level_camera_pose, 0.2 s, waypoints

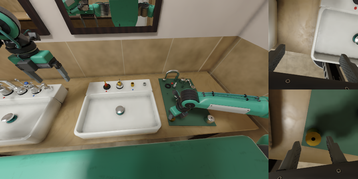R 262 564 238, 1 100 0, 93 -1 38, 52. L -361 279 289, 0 100 0, 100 0 8, 110. Base. Camera 629, 0 77 64, 100 0 0
R565641309501600500593499538052 L410570322500600500600500508110 B500500500

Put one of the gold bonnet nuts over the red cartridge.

R565642310501600500593499538052
